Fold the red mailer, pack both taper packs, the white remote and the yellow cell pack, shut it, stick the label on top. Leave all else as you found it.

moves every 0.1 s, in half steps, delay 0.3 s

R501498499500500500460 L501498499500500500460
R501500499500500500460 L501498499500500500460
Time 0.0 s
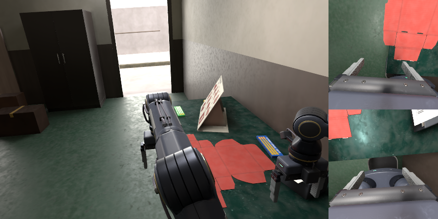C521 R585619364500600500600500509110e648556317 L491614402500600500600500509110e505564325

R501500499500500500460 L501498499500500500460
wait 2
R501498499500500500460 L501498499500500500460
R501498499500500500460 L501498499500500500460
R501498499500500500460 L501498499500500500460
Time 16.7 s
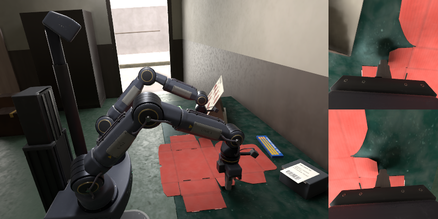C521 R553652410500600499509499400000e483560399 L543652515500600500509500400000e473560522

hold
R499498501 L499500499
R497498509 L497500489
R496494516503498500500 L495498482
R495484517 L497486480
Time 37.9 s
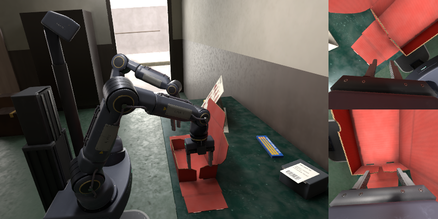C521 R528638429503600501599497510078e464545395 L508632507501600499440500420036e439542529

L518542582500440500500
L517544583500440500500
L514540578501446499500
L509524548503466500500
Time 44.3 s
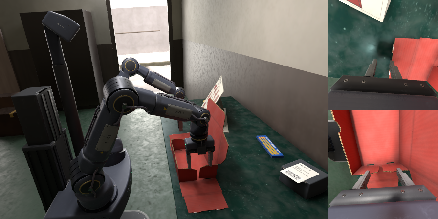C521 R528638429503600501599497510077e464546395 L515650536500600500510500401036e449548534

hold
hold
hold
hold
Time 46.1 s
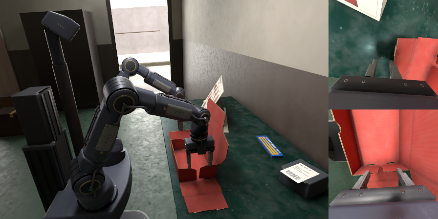C521 R528638429503600501599497510077e464546395 L515648532500600501511501401035e449547533

L508440443
L507444438
L509454433494500500500
L509464428487500499500
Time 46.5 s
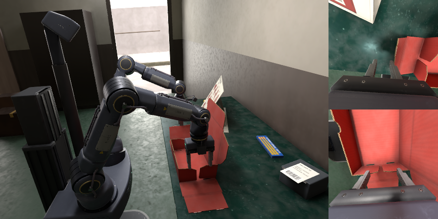C521 R528638429503600501599497510077e464546395 L516636525500600500511500401035e445545530

L509482425479500496500
L510498423470500496500
L510516429470500496500
L507530435475500498500
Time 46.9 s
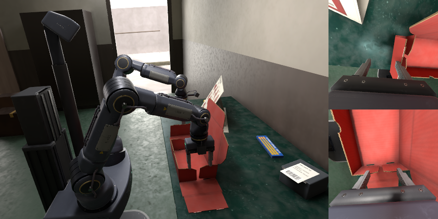C521 R528638429503600501599497510077e465546395 L517626512500600496511496401072e444543528

L508538443480500497500
L505540452486500497500
L504538459490500499500
L504534465494500500500
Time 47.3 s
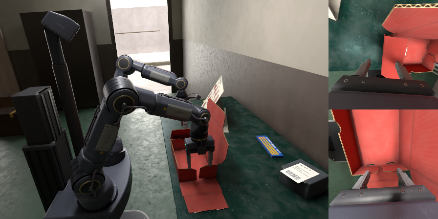C521 R528638429503600501599497510077e465546395 L519628498503597477510477403072e446544528

L502524472492500500500
L502510477490500499500
L501504487493500499500
hold
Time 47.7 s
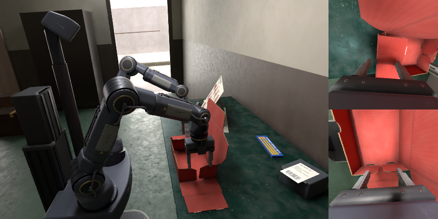C521 R528638429503600501599497510078e464546395 L520636489504595469510469405072e450546528

hold
L500500500500500500465
hold
hold
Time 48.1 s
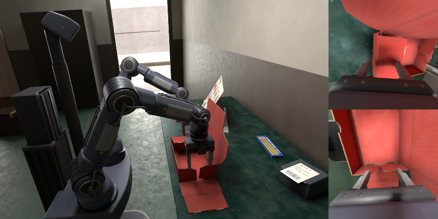C521 R528638429503600501599497511077e465546395 L520637486504593464510464407072e451547528

hold
hold
hold
L497502497501500501500
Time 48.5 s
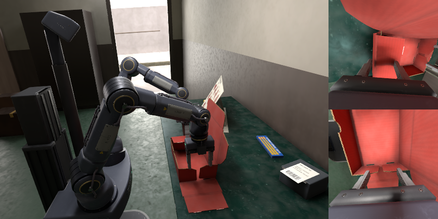C521 R528638429503600501599497511077e465546395 L520637486504593464510464407056e451547528

L487512496511502511500
L476522493522502521500
L466530492529502528500
L462534496529502531500
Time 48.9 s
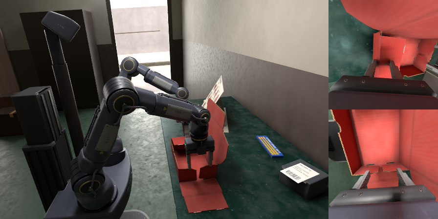C521 R528638429503600501599497511077e464546395 L520637486504594465510465407038e451547528

L460536498526506534500
L463532501522506535500
L463530501518506536500
L466526503515506534500
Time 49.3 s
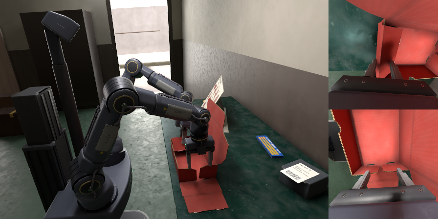C521 R528638429503600501599497511077e465546395 L514643486485597483514485402038e457548522

L470520508508504530500
L476514510502502524500
L485508510
L492504506
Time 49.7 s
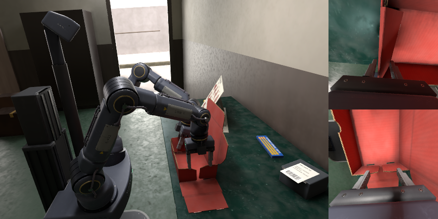C521 R528638429502600501599497511077e464546395 L507648486462593495511499401037e467553516

hold
L497500503501500501470
hold
hold
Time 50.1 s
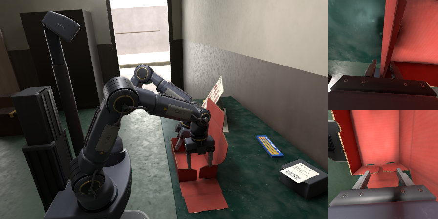C521 R528638429502600501599498511077e464546395 L505650487456589495511499401038e470556516

hold
hold
hold
L500500500
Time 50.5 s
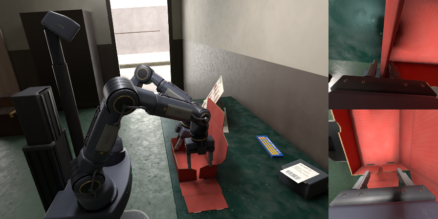C521 R528638429502600501599498510077e465546395 L505650487455589494511499401024e470556516

L500512500
L499524499500500500497
L499528499
L499532499
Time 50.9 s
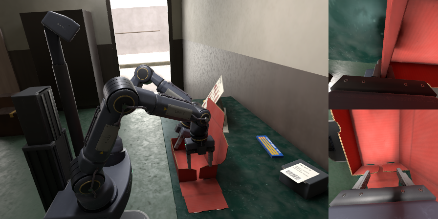C521 R528638429502600501599498511077e465546395 L505650488455589495511500401009e470556516

L499534499
L499538499
hold
hold
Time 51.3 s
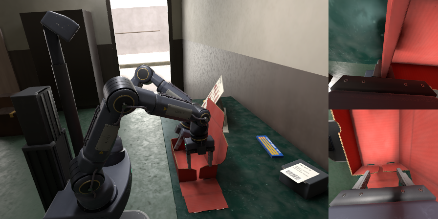C521 R528638429503600501599497511077e465546395 L505652488456589495511500401009e471556516

L496532499
hold
hold
hold
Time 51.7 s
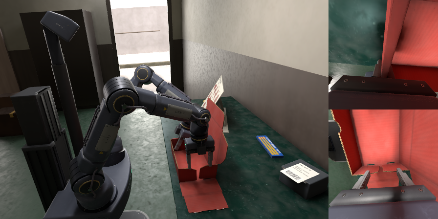C521 R528638429502600501599498511077e465546395 L505652488458591496511500401009e471556515

hold
L494518497
L494508497
L494512497
